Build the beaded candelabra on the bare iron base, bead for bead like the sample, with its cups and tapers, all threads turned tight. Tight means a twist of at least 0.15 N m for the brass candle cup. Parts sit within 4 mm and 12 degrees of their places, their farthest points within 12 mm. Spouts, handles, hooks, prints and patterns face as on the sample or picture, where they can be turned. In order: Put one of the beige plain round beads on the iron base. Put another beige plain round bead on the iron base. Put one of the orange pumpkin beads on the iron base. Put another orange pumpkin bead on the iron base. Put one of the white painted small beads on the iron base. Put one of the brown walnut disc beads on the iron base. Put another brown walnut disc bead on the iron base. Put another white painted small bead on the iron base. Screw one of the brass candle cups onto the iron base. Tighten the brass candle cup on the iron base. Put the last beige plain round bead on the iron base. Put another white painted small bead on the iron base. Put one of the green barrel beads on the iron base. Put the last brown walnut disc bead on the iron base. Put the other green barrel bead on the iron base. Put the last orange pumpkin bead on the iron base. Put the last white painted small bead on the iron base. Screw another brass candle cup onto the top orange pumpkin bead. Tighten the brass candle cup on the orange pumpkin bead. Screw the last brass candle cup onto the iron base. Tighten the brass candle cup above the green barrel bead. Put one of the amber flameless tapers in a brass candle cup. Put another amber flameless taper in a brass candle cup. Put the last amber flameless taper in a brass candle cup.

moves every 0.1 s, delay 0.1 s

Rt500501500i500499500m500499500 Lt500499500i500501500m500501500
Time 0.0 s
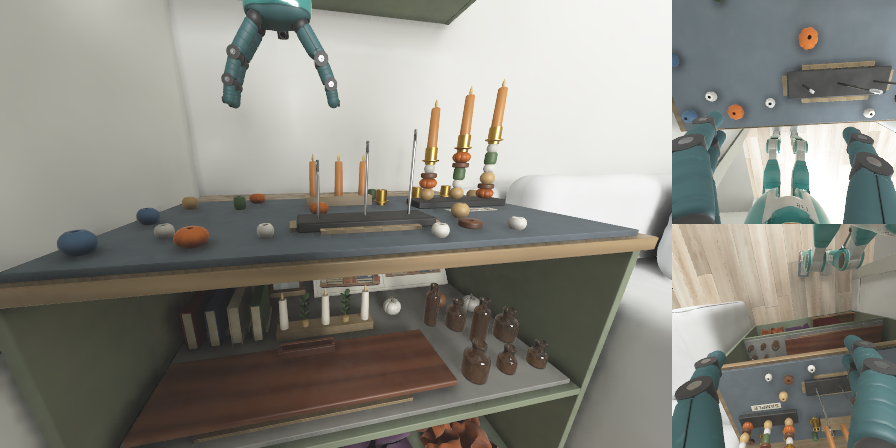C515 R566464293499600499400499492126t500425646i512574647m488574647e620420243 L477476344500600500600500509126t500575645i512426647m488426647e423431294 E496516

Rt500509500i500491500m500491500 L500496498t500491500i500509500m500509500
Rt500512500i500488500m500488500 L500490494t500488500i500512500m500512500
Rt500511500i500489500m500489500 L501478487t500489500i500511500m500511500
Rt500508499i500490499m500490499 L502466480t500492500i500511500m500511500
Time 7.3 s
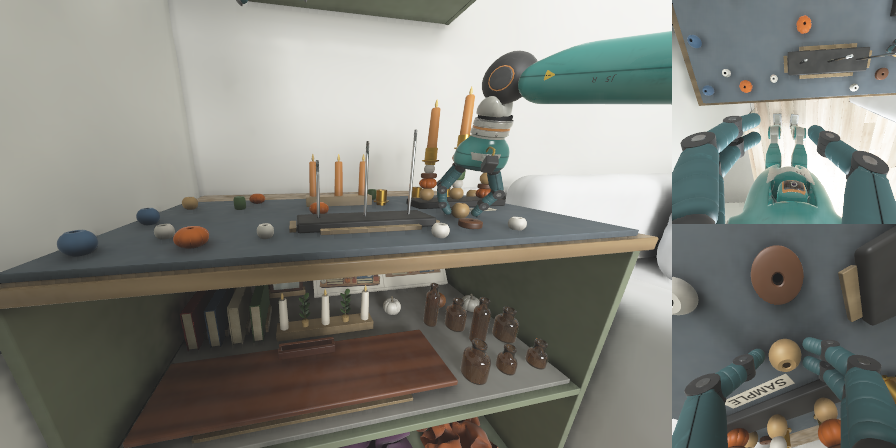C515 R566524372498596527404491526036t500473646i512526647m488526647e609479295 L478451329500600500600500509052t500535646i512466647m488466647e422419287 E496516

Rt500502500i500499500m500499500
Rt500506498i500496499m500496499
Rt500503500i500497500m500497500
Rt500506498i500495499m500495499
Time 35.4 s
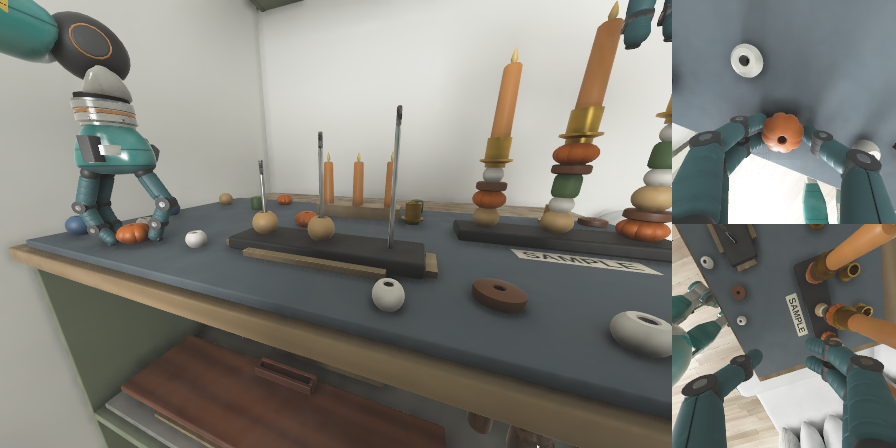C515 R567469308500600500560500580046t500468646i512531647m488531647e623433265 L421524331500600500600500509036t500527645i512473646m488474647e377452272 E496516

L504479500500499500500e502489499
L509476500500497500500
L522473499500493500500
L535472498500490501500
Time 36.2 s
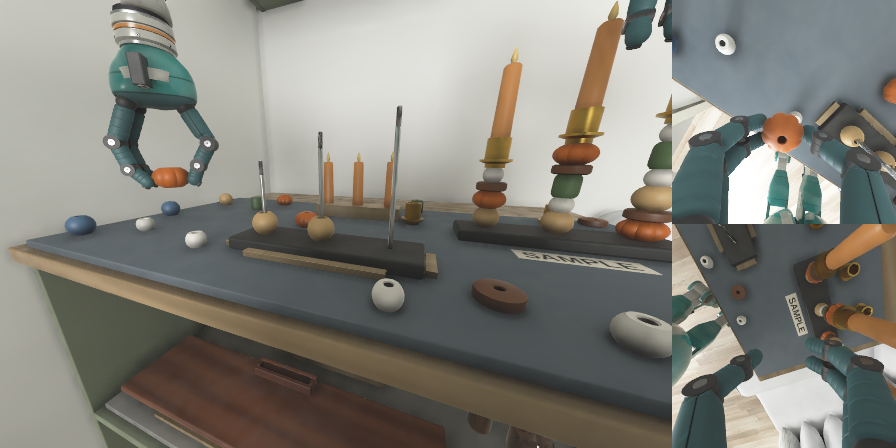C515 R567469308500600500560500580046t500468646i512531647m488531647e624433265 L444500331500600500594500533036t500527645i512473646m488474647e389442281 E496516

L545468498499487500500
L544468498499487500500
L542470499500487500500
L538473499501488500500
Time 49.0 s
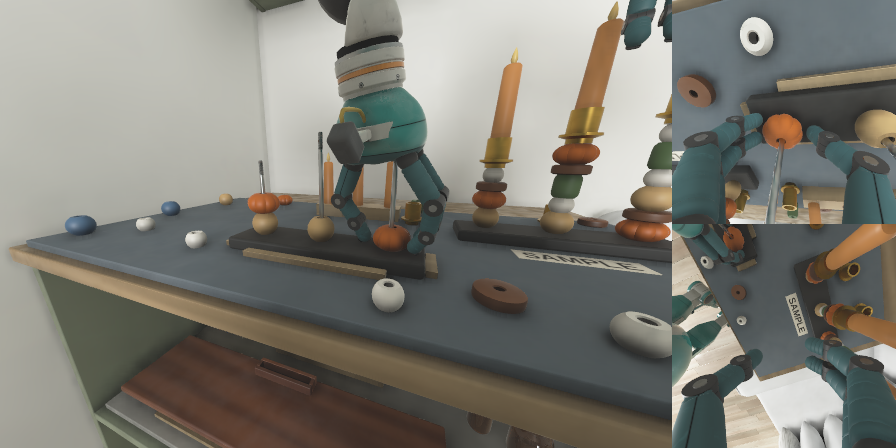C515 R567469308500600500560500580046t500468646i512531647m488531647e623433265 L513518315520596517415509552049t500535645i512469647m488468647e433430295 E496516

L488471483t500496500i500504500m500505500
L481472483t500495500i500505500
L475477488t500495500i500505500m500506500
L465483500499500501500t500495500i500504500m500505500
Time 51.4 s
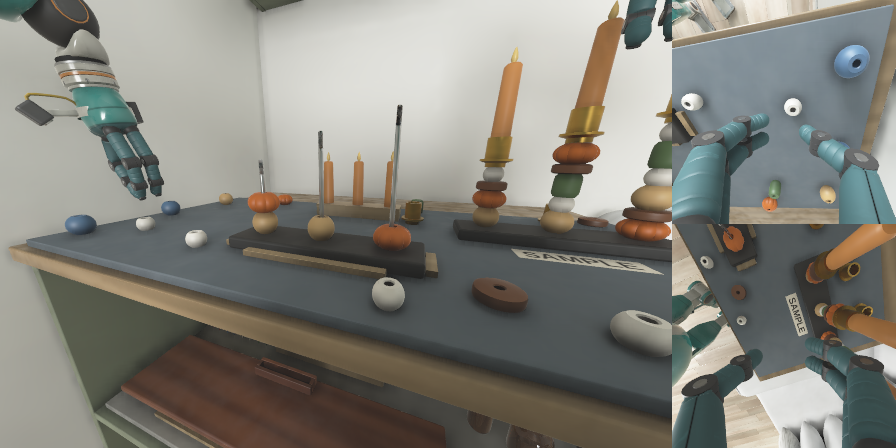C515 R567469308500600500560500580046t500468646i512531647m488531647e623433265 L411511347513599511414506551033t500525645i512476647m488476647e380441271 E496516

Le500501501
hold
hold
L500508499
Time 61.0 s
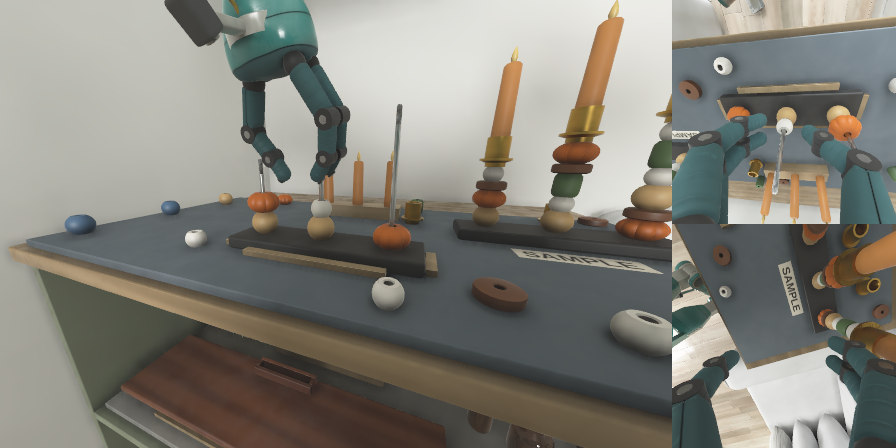C515 R590477299499600500555500584092t500443646i512553647m488552647e634446245 L485498312519597518411509545044t500531645i512470646m488470647e405420281 E496516

R547520487500495499500t500507500i500489496m500488494e506515459 L466494470493493506500
R548520493499495499500t500508500i500489491m500488489 L463500471492492508500
R549520500499495499500t500509500i500487485m500488486 L462502471491492508500
R547519512500495500500t500509496i500492489m500496493 L465504474491492507500
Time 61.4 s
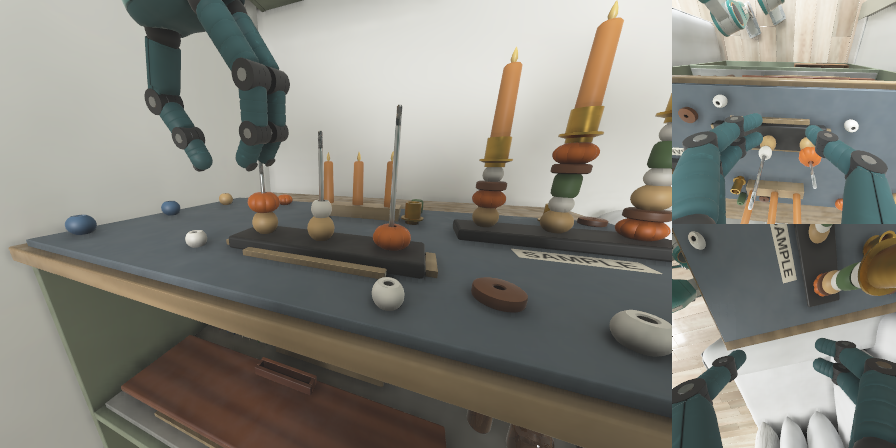C515 R611486296500600500549500587067t500452646i512536638m488535636e636451230 L470497299508599509406504533047t500533645i512468646m488469647e397418272 E496516

R543519522500495500500t500509492m500496494 L470506477492493506500e481510492
R532520533500495499500t500509489i500499497 L479505484494495505500e486511497
R521521542501495499500t500507491i500499498 L487504491496497503500e493506498
R511523548501495499500m500500499 L494502496
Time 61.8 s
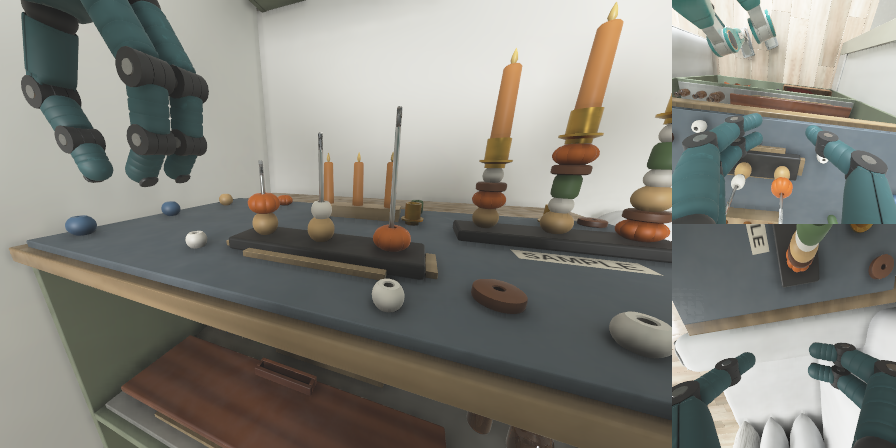C515 R625495309500600500543501590051t500464635i512532631m488531631e636449236 L460499291501600500403501526047t500533645i512468646m488469647e390422269 E496516

R503523550500495500500t500502496 L498500499
R496522550500495500500t500503496
R492522550501495500500t500502501i500497499m500497499
R489522550501495500500t500500501i500501500m500501500
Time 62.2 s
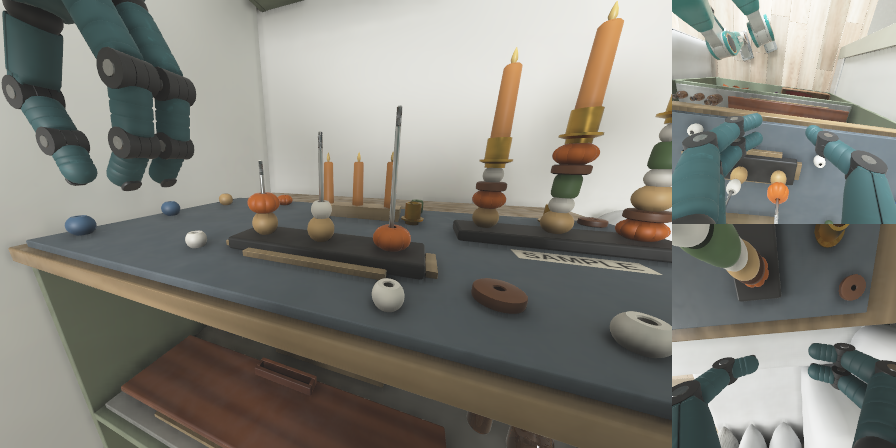C515 R625505330500600499536501593047t500467631i512531630m488531630e632445256 L459499290501600500403501525047t500533645i512468646m488469647e390422269 E496516

R488522549501496500500t500501499i500501500m500501500
R488520547501496499500
R489518542501496500500
R491513531t500500499
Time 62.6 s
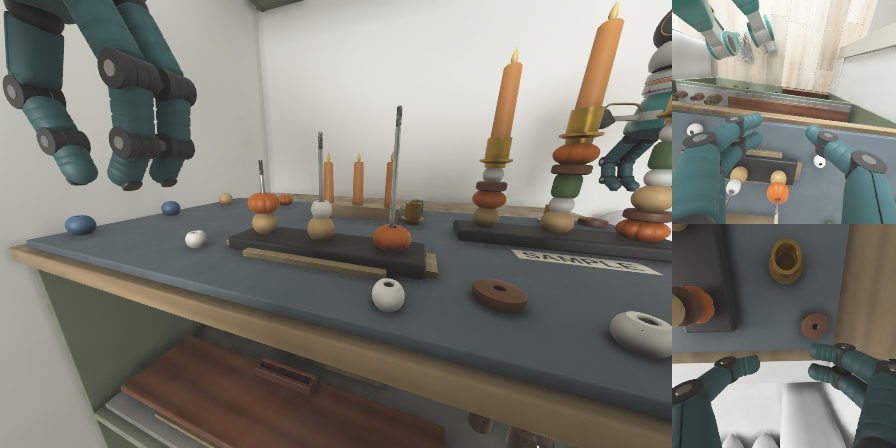C515 R621514349500600500530500595047t500468630i512532630m488532630e623447276 L459499290501600500403501525047t500533645i512468646m488469647e390422269 E496516

R494508519500499500500
R498503508 L500500499
hold
R500500500
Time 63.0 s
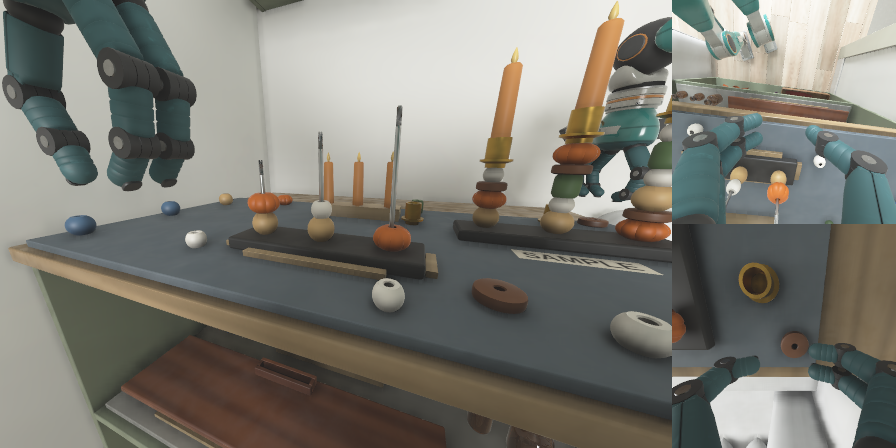C515 R619516355500600500530500596047t500468630i512532630m488532630e620448281 L459499290501600500403501525047t500533645i512468646m488469647e390422269 E496516

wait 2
R502504502
R504509503501499500500
R506517506
R507523507e495507509
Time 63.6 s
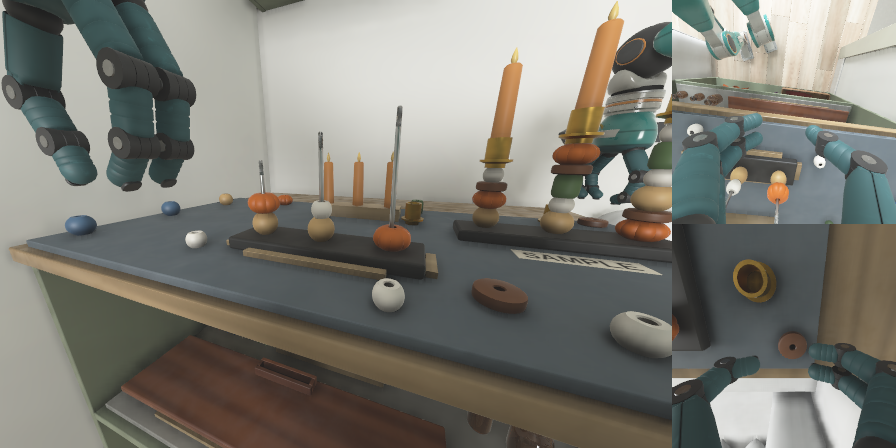C515 R620519356500600500529500596047t500468630i512532630m488532630e619450282 L459499290501600500403501525047t500533645i512468646m488469647e390422269 E496516

R504524505e495506508
R501519502
R500514500
R500510500
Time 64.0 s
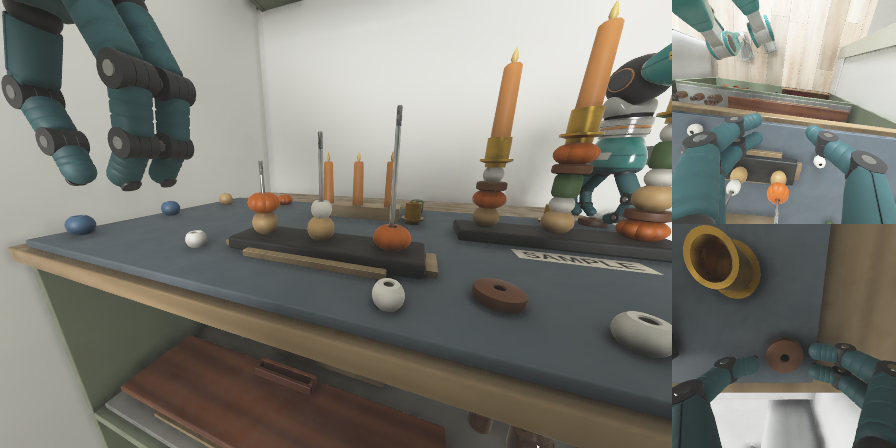C515 R622528357500600501529500596047t500468630i512532630m488532630e618452285 L459499290501600500403501525047t500533645i512468646m488469647e390422269 E496516

R500505500
hold
Rt500506500i500496500m500496500
Rt500513500i500488500m500488500
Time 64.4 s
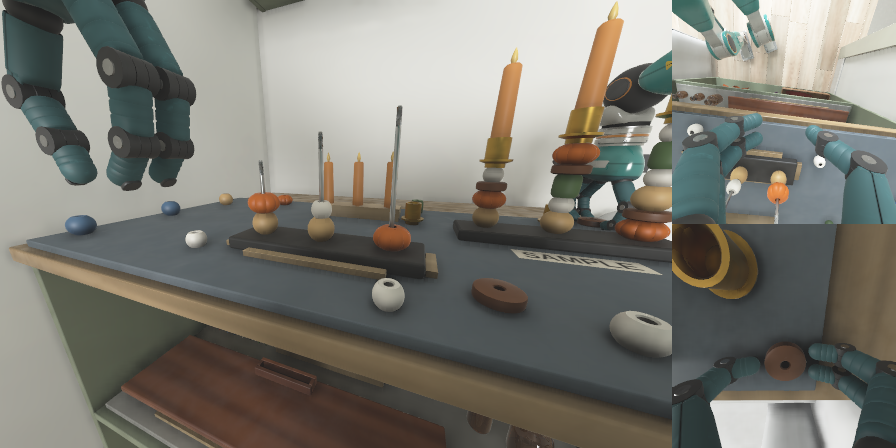C515 R622529357500600501529499596046t500468629i512531630m488531630e618453285 L459499290501600500403501525047t500533645i512468646m488469647e390422269 E496516

hold
Rt500499500i500501500m500501500
Rt500499499i500501499m500502499
Rm500501499
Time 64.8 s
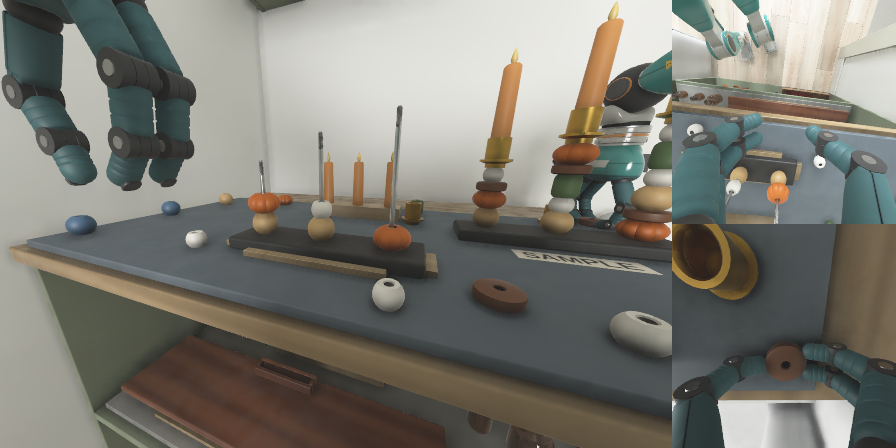C515 R622529358500600501529499596035t500474629i512527630m488526630e618453285 L459499290501600500403501525047t500533645i512468646m488469647e390422269 E496516

Rt500502500i500498500m500499500
Rt500502500m500498500
Ri500498500
hold
Rt500502500
R501500500
R501494500
R500485500
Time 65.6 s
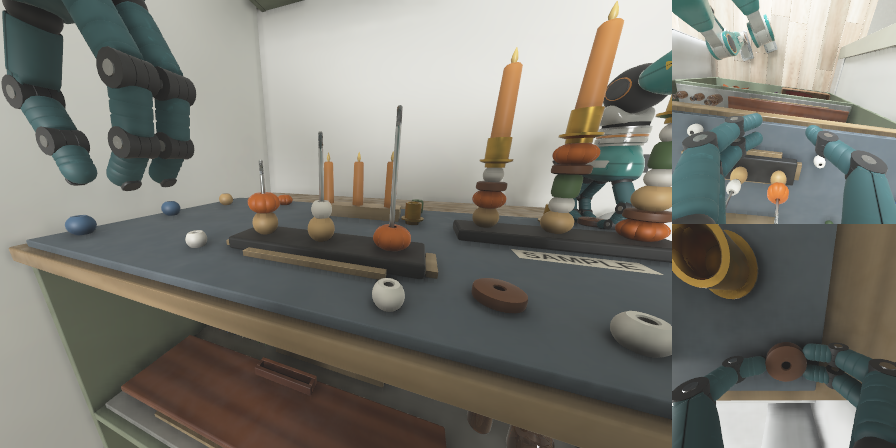C515 R622528357500600501529499596034t500475629i512526630m488526630e618453285 L459499290501600500403501525047t500533645i512468646m488469647e390422269 E496516

R500469500
R499457500
R495453500500504500500
R489456498500510499500
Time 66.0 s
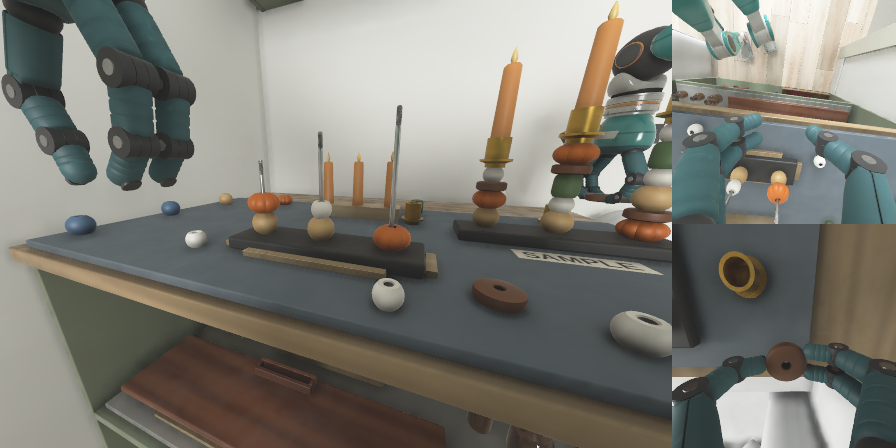C515 R621512357500600501531499595034t500475629i512526630m488526630e618448283 L459499290501600500403501525047t500533645i512468646m488469647e390422269 E496516

R478457495500518499500
R469457493500524500500
R464457492500528500500e495481497 L500500500
R464457492500530500500e493481499
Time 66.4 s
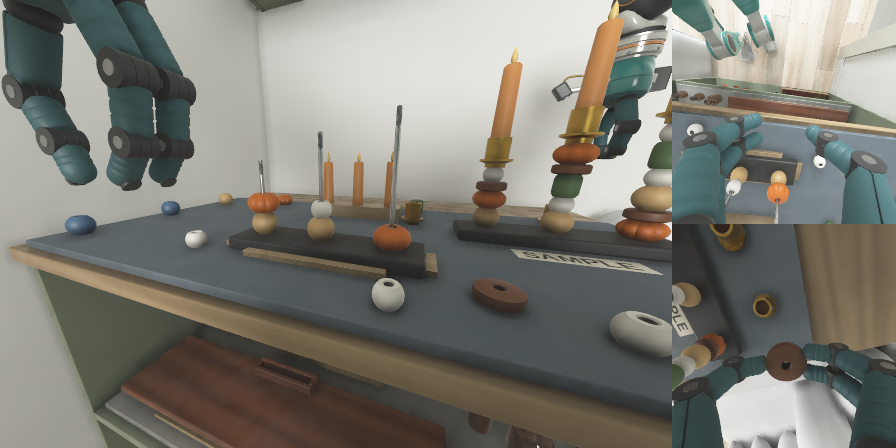C515 R609494354501600501560499580034t500475629i512526630m488526630e618440280 L459499290501600500403501525047t500533645i512468646m488469647e390422269 E496516

R463458492500531500500e492483501
R462460492500531501500e491485503
R460462492500532501500e488483504
R458463491500532500500
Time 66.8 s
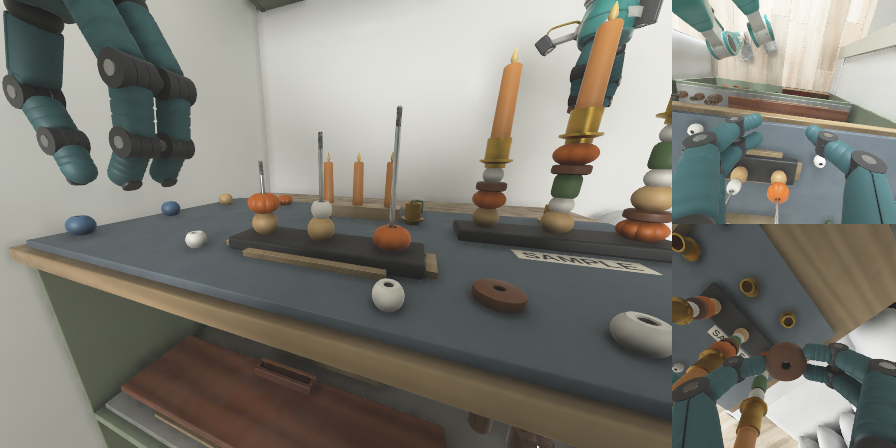C515 R593476351501600501589499545034t500475629i512526630m488526630e614433281 L459499290501600500403501525047t500533645i512468646m488469647e390422269 E496516

R456465491500533500500
R454469491500534501500
R452474492500535501500
R450478492500535500500e477482509
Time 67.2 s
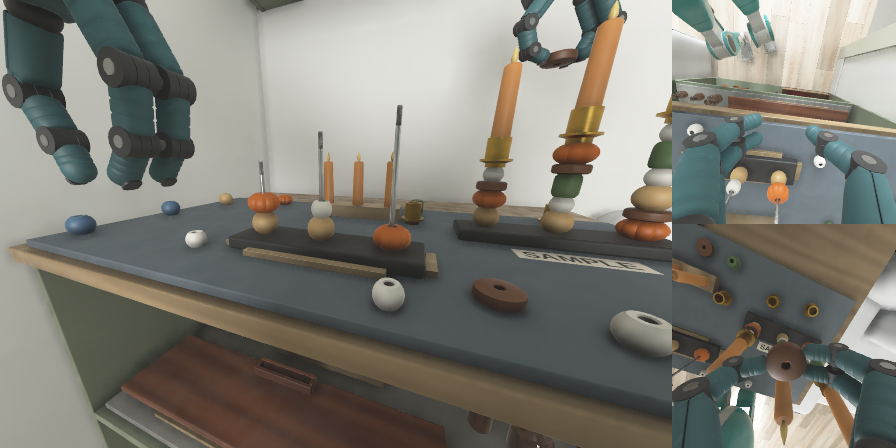C515 R573462347501600500600499497034t500475629i512526630m488526630e606426284 L459499290501600500403501525047t500533645i512468646m488469647e390422269 E496516

R447484492500534500500e475481508
R445490492500534501500e474483509
R445498493501533501500e474487510
R445504493500533501500e472489510
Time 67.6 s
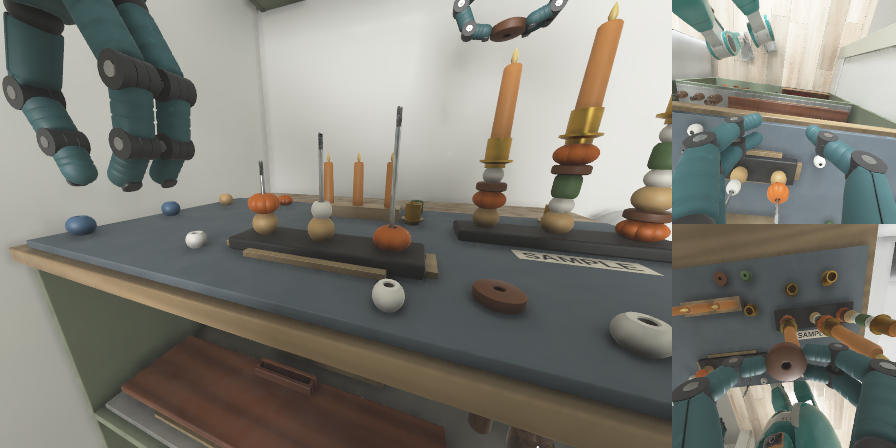C515 R549458343501600500587499450034t500475629i512526630m488526630e595419288 L459499290501600500403501525047t500533645i512468646m488469647e390422269 E496516

R445508493500532501500e470490510
R445510493500532501500e469491510
R446513493501532501500e468492510
R446516493501532500500e466493509
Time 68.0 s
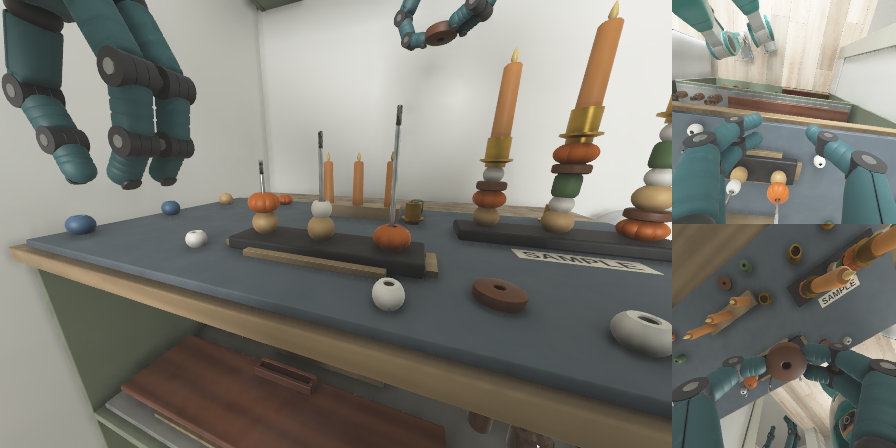C515 R526462340501600499554499416034t500475629i512526630m488526630e581415292 L459499290501600500403501525047t500533645i512468646m488469647e390422269 E496516

R447518493500531501500
R448519494500531501500e465503512
R449520494500532501500e464506512
R449521493501532501500
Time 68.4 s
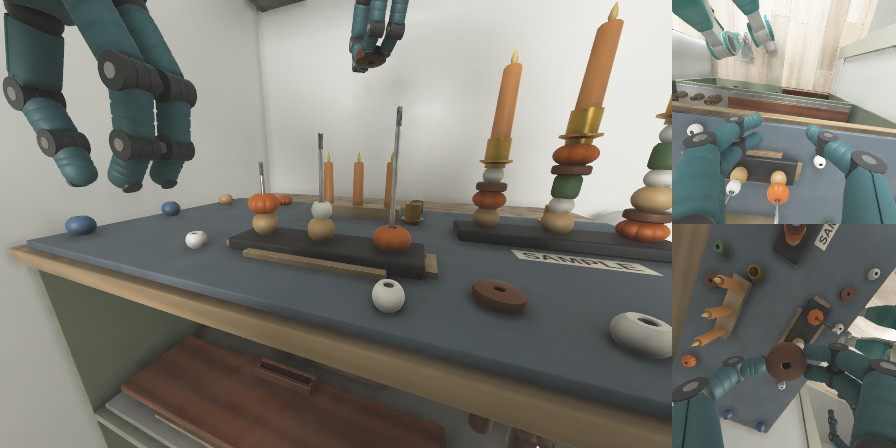C515 R503470337500600499510499401034t500475629i512526630m488526630e565415296 L459499290501600500403501525047t500533645i512468646m488469647e390422269 E496516

R449523492501531501500
R450524493500531500500
R453523494500530500500
R457521494501527501500
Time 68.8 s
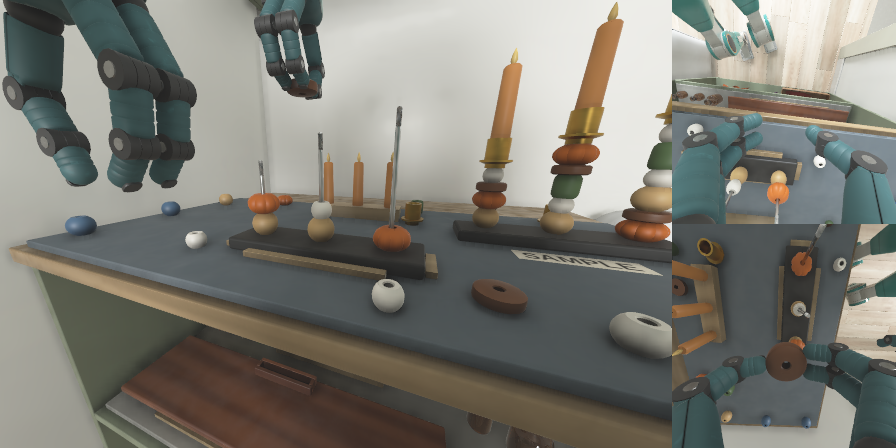C515 R481480333501600499465499406034t500475629i512526630m488526630e546417298 L459499290501600500403501525047t500533645i512468646m488469647e390422269 E496516

R468516495501520501500
R481510497500513501500
R491504499
hold
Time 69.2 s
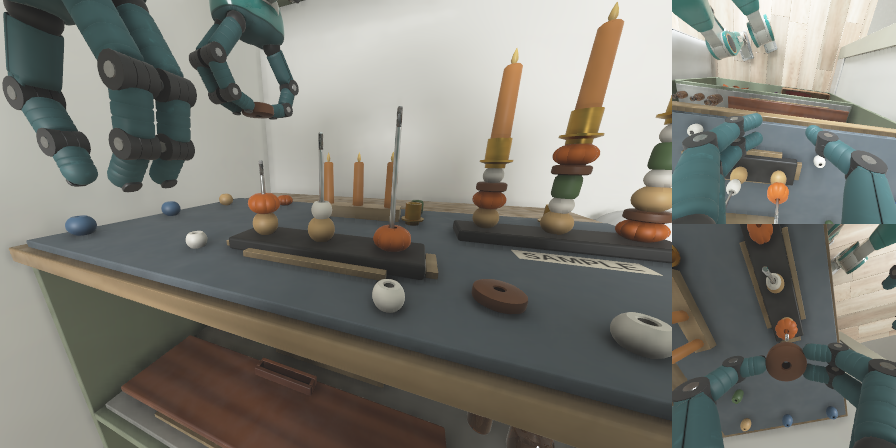C515 R471485332500600499446499416034t500475629i512526630m488526630e537420297 L459499290501600500403501525047t500533645i512468646m488469647e390422269 E496516

hold
R501500500500500500500
R500501500
R500505500
R501512500
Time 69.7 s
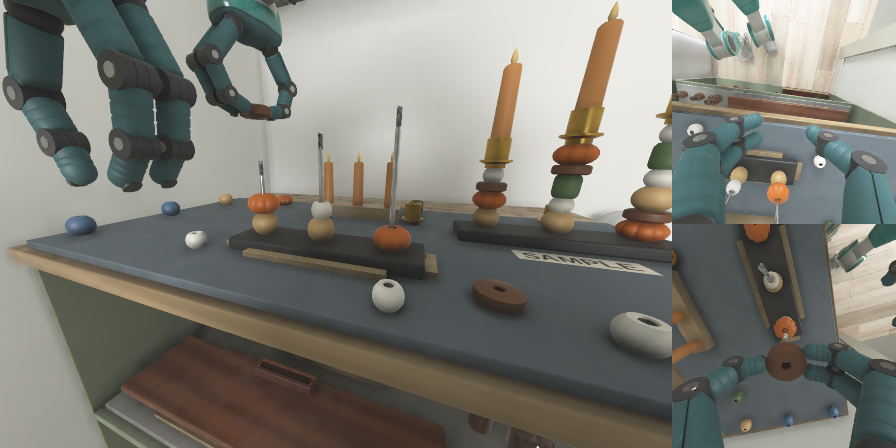C515 R471486332500600499446499416034t500475629i512526630m488526630e537420298 L459499290501600500403501525047t500533645i512468646m488469647e390422269 E496516

R501521499
R501528499e501507504
R500525500e499506503
R500519500
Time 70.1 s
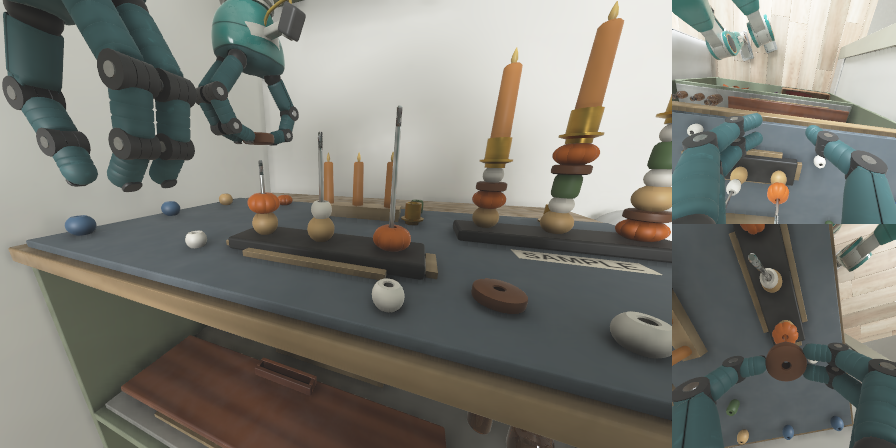C515 R472496332500600499446499416034t500475629i512526630m488526630e537423299 L459499290501600500403501525047t500533645i512468646m488469647e390422269 E496516

R500516500
R500516499
R500520499
R500524500
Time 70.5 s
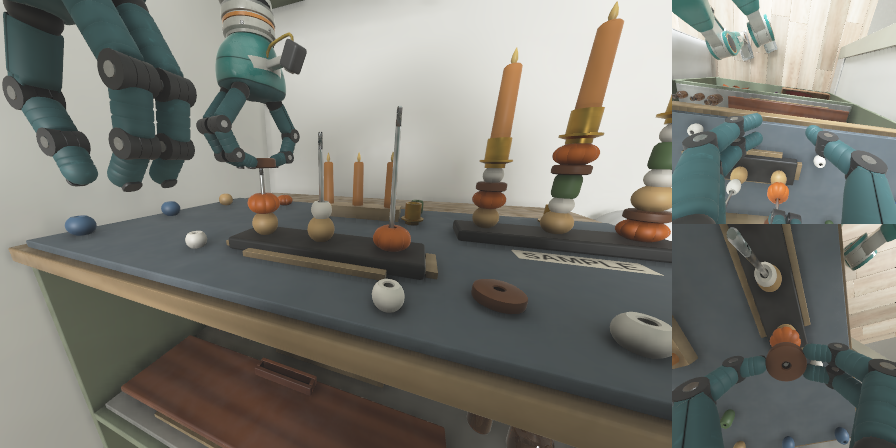C515 R472503332500600500446499416034t500475629i512526630m488526630e537426301 L459499290501600500403501525047t500533645i512468646m488469647e390422269 E496516

R500521500
R500513500t500502499
R500506500t500501500i500499500m500499500
R500502500t500499500i500501500m500501500
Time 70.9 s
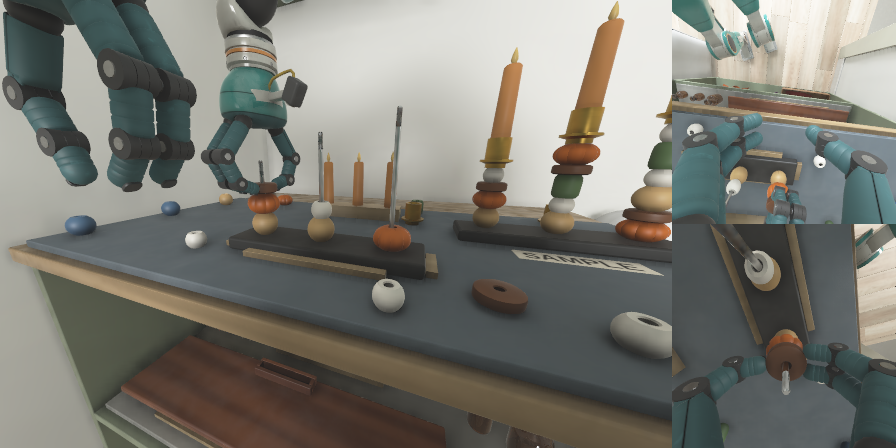C515 R472510332500600500446500416034t500475629i512526630m488526630e536429302 L459499290501600500403501525047t500533645i512468646m488469647e390422269 E496516

Rt500497500i500502500m500502500
Rt500496500i500504500m500504500
hold
Rt500497500i500502500
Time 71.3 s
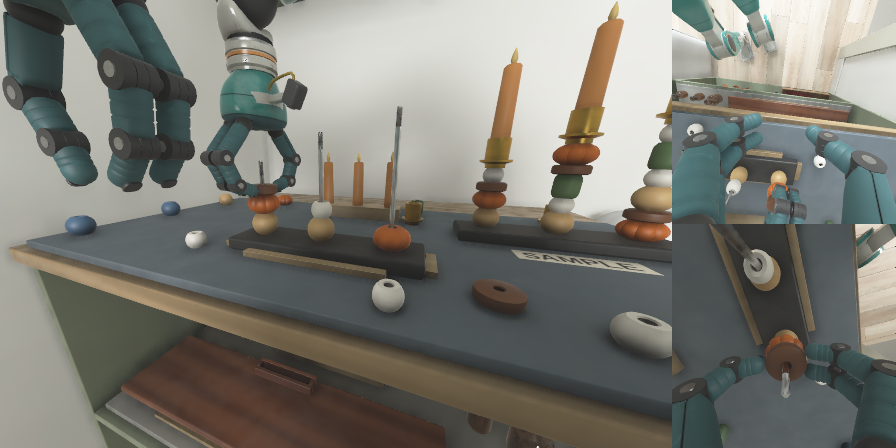C515 R472510332500600500446500416041t500471629i512529630m488529630e536429302 L459499290501600500403501525047t500533645i512468646m488469647e390422269 E496516

hold
Rt500498500
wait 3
Lt500502501i500498501m500498501
Lt500512504i500488503m500488503
Lt500527504i500477503m500474503
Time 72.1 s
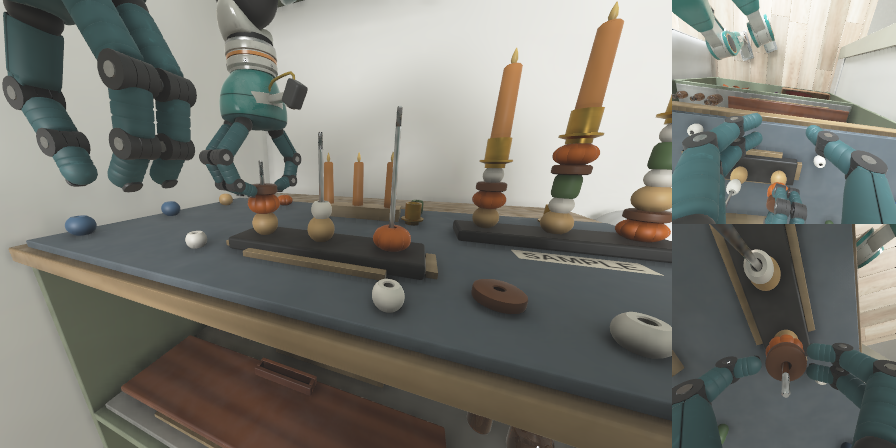C515 R472510332500600500446500416044t500469629i512530630m488530630e536429302 L459499290501600500403501525054t500536647i512465648m488465648e390422269 E496516

Lt500533501i500465500m500464500
Lt500528497i500468497m500473498
Lt500518496m500481496
Lt500511497
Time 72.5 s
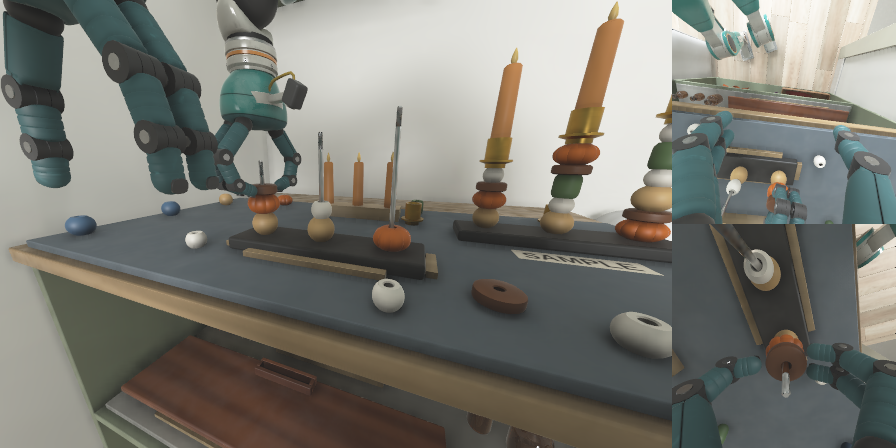C515 R472510332500600500446500416044t500469629i512530630m488530630e536429302 L459499290501600500403501525124t500571647i512429647m488431648e390422269 E496516

hold
Lt500501500
R501497499 Lt500491500i500508500m500508500
R503491498 Lt500487500i500512500m500512500
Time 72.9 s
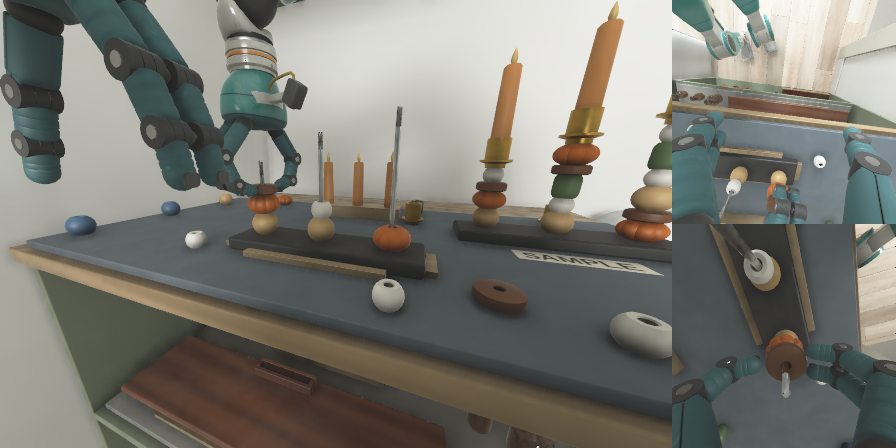C515 R472510331500600500446500416044t500469629i512530630m488530630e536428302 L459499290501600500403501525126t500573646i512428647m488428647e390422269 E496516

R509481494 Li500512500m500512500
R518472488 Lt500491499i500511499m500511499
R528467485t500503500i500499500m500499500 Lt500493500i500511500m500511500
R537467485t500509497i500494498m500494498 Lt500494500i500511500m500512500
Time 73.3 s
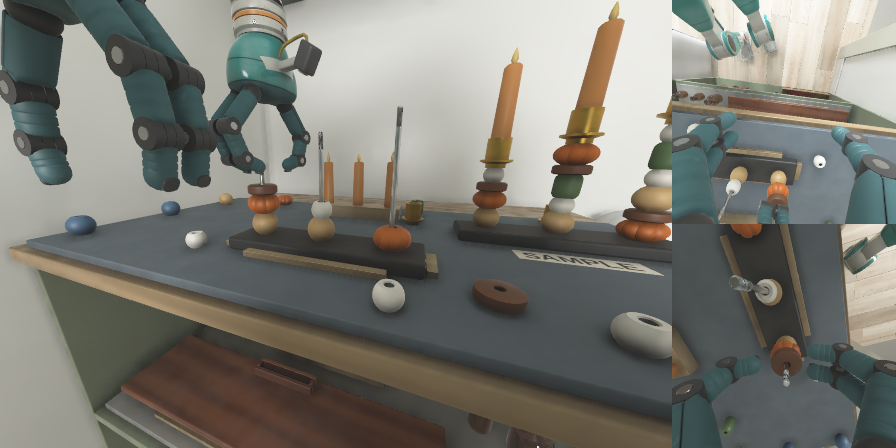C515 R479499327500600500446500416043t500469629i512530630m488530630e546420299 L459499290501600500403501525099t500560646i512444647m488444646e390422269 E496516

R543470487t500503500i500498500m500498500 L504501500500502500500t500494500i500512500m500512500
R546473489t500508497i500493498m500493498e552494494 L510502501500505500500t500493499i500512496m500512495
R548476491t500498501i500500501m500499501e556504497 L521505501501510500500t500492500i500512492m500512491
R550479492t500502499i500496499m500496499e555508495 L535508502502517500500t500492500i500513485m500513485
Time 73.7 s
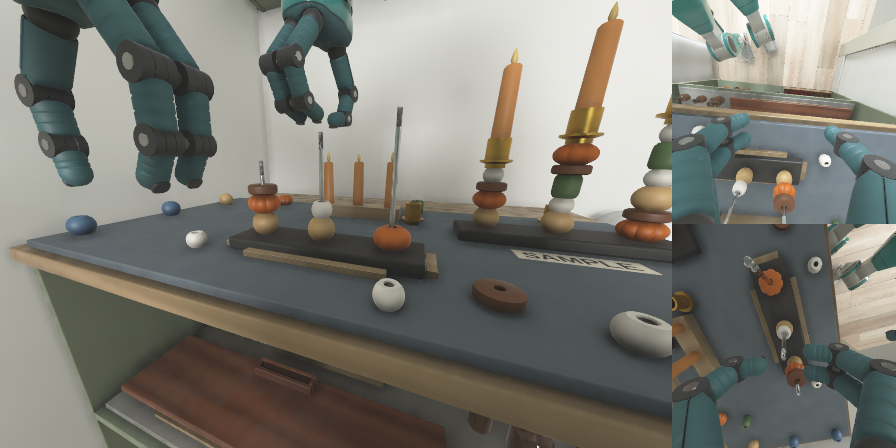C515 R499487322499600500446499416031t500477627i512524629m488524629e568416296 L464500291501600500406501533075t500552645i512459643m488460642e394421272 E496516

R551482490t500496502i500502501m500502501e553507489 L546510502502522499500t500491497i500508490m500504493
R551488487e553512487 L551512502502524498500t500491493i500503493m500503493
R551492485i500502501m500502501 L553512502502525497500t500491490i500502497m500502497
R552496484500500499500 L553512502501526497500t500491489
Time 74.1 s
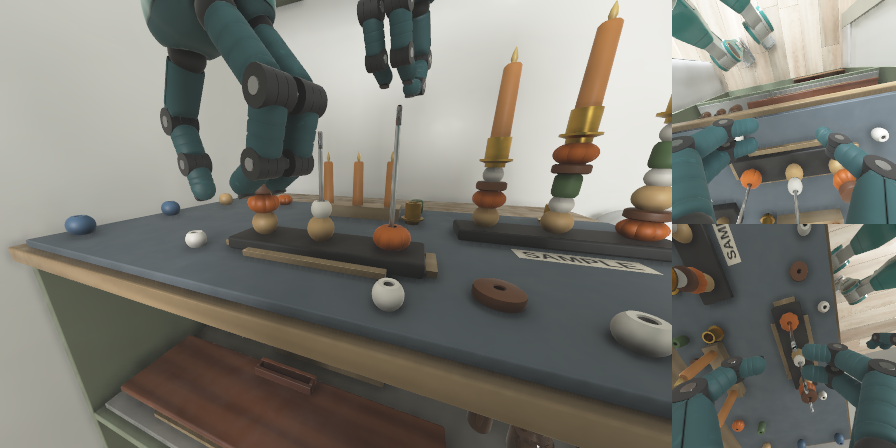C515 R521481317499600500446499416035t500473629i512526630m488526630e591420291 L485505292503600503423501563055t500540640i512468632m488467632e413421285 E496516

R551499482e550517476 L553512502501526498500t500496494
R551501481 L553512502502526497500t500497495i500500499
R552504481 L553512503501526497500t500498496
R550504480 L552512503501525497500t500498500i500501499m500502499e543516512
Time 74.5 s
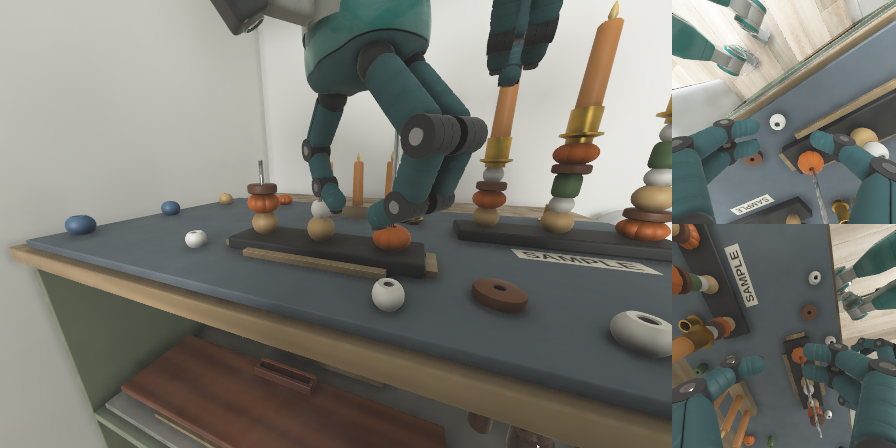C515 R544481310499600500446500416036t500473629i512526630m488526630e612427279 L508510294507600502453502588048t500534631i512469631m488469631e433428294 E496516

R550505480 L551511502501524497500t500495501i500505499m500505498e543518509
R550506480 L548510502501524497500t500499499i500500501m500500499e540518506
R550507481 L539509502500520497500i500499501
R550508481 L527506502500513498500m500497501
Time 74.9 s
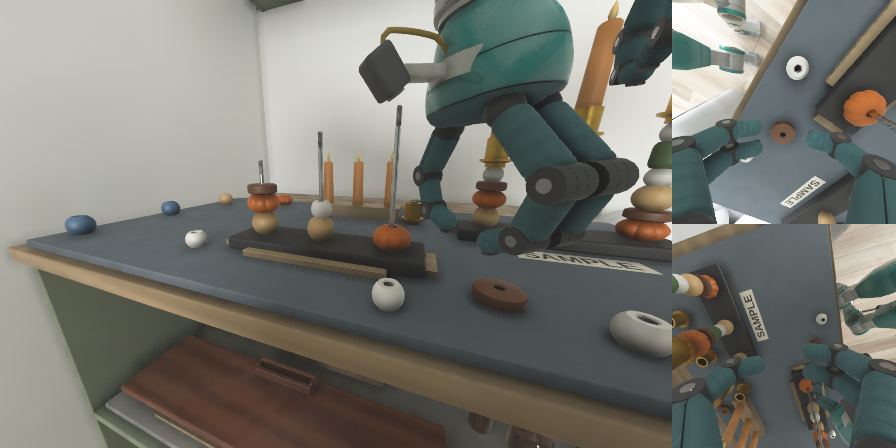C515 R566484301499600500446499416036t500473629i512526630m488526630e627437261 L528515295511599499485502599044t500532630i512470631m488470630e450436298 E496516

R548509481 L514504501500507499500
R545509481 L506501500
R536507485 L501500500
R525506490500500499500
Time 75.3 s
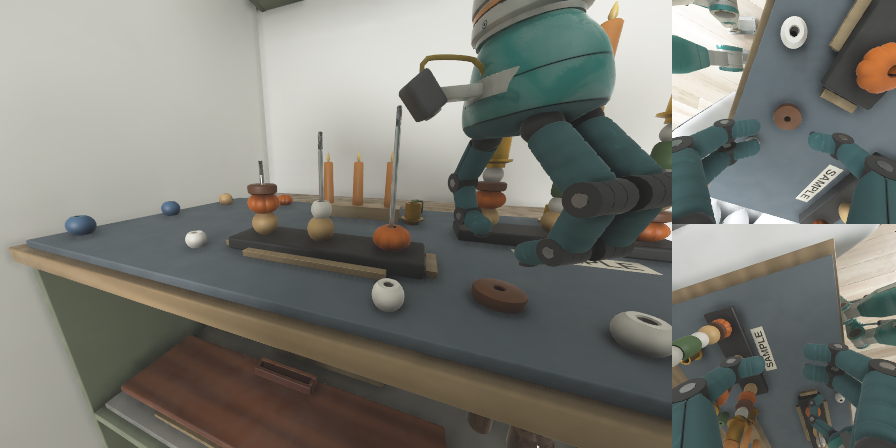C515 R585488294499600500446499416036t500473629i512526630m488526630e635448242 L532516295512599499491502600046t500532629i512469631m488469631e454438298 E496516

R513504495
R505502499
hold
hold
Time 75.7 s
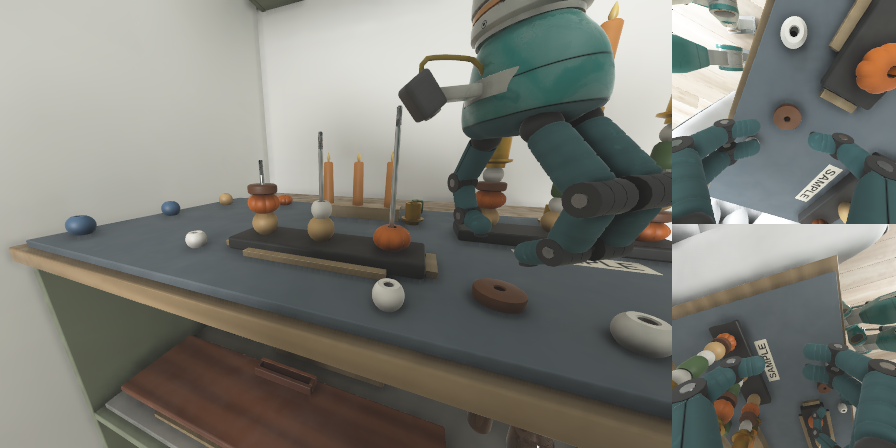C515 R588489292500600500446500416036t500473629i512526630m488526630e636450238 L532516295512599499491502600046t500532629i512469631m488469631e453438298 E496516

hold
L501507502500500499500
L503516503
R500500500 L503525503
L502529503
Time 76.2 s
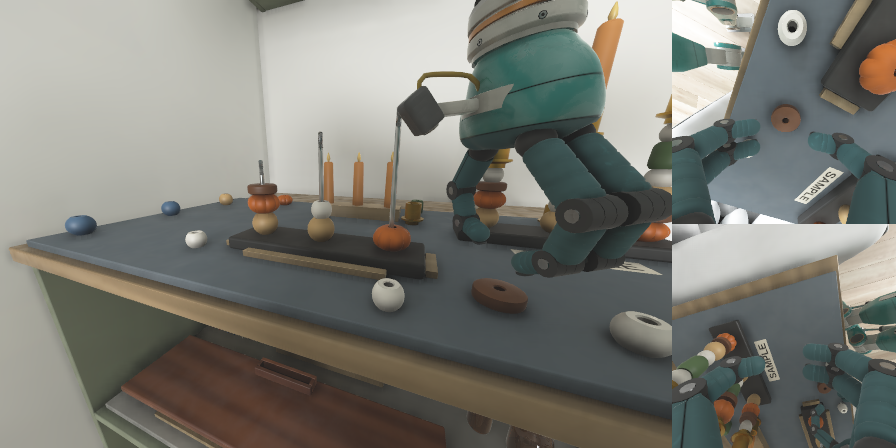C515 R588489292500600500446500416036t500473629i512526630m488526630e636450239 L533520296513599499491502600046t500532629i512469631m488469631e455441299 E496516

L501523502
L500516500
L500508500
L500503500
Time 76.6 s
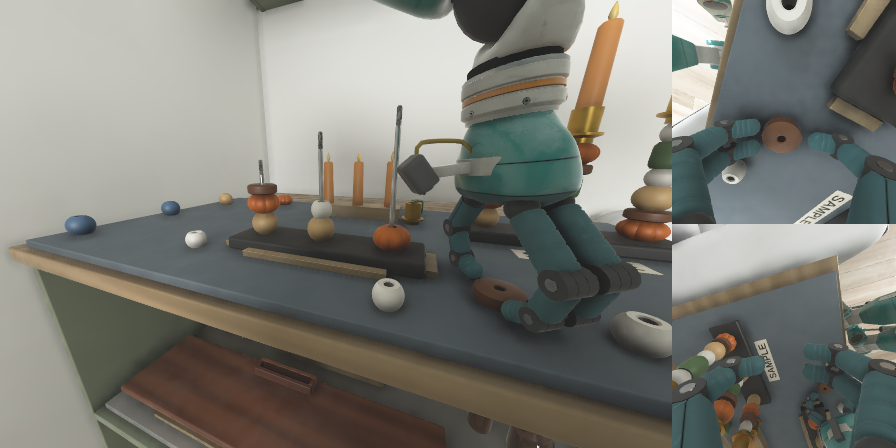C515 R588489292500600500446500416036t500473629i512526630m488526630e636450238 L534529296513599499491503600046t500532629i512469630m488469631e456445300 E496516

Lt500494500i500504500m500504500
Lt500487500i500512500m500512500
R500500500 Lm500512500
Lt500500499i500500501m500500499
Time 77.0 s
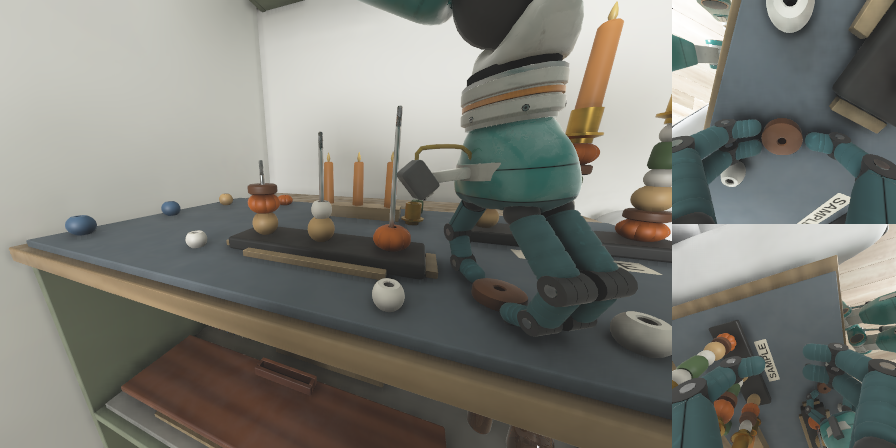C515 R588489292500600500446500416036t500473629i512526630m488526630e636450238 L534529297513599499491503600034t500525629i512474630m488475631e456445300 E496516

Lt500500499i500499500m500499499
Lm500499498
Lt500497499i500501500m500502499
hold
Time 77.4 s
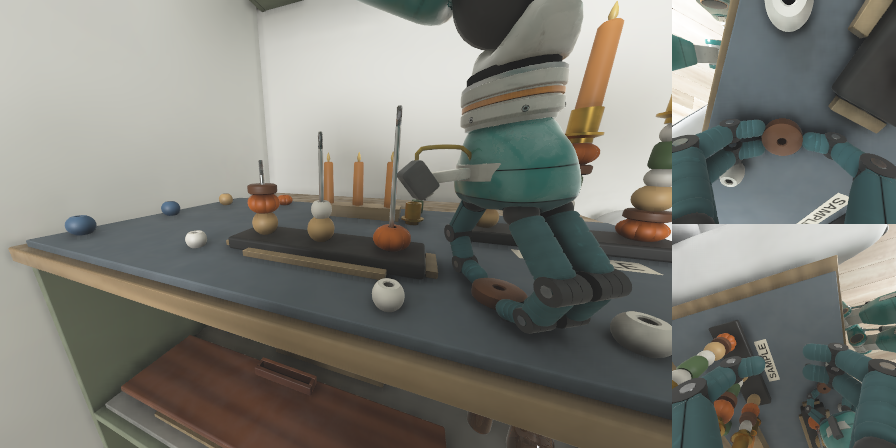C515 R588489292500600500446500416036t500473629i512526630m488526630e636450238 L534529297513599499491502600034t500526629i512474629m488474630e456445300 E496516

hold
L499494500
L499485500
L500469500
L500456500t500499500i500501500m500501500
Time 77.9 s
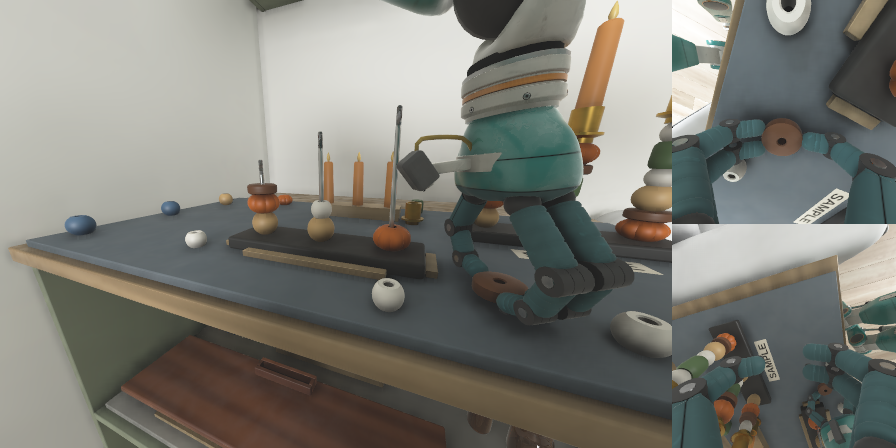C515 R588489292500600500446500416036t500473629i512526630m488526630e636450238 L533525297513599499491503600034t500525629i512474630m488474630e455442299 E496516

L498449503500497500500
L494446507500493500500
L488447512500489500500
L483450518500485500500
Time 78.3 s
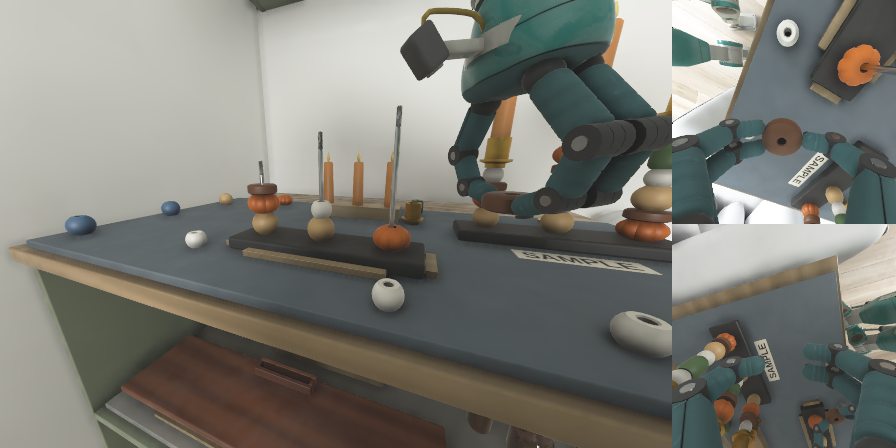C515 R588489292500600500446500416036t500473629i512526630m488526630e636450238 L532502299513599500485502599034t500526629i512474630m488474630e449431296 E496516

L480454523500482500500
L477458525500481501500e481478489
L475464527500482501500e481482490
L475471527500484500500e482488493
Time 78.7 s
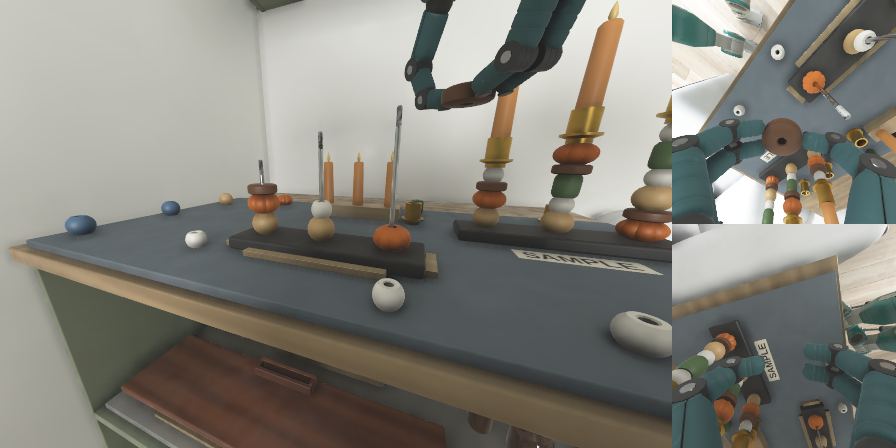C515 R588489292500600500446500416036t500473629i512526630m488526630e636450238 L522483308513599503459502591034t500526629i512474630m488474630e441422291 E496516

L480482522500488500500
L487491515500493500500
L494497507500497500500
L498500502500499501500
